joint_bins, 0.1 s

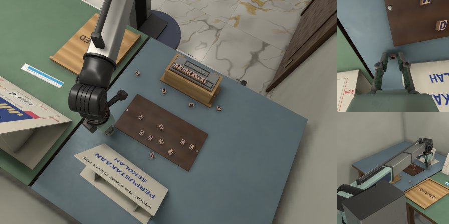R joints 71 84 237 225 0 -84 29, 355 -864 26, 0 0 -100, 99 -17 0, 26. Torso joints 644. Camera 603 -979 743, -13 36 -92, 86 50 7

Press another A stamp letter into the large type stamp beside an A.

128 128 128 128 128 128 128 69 128
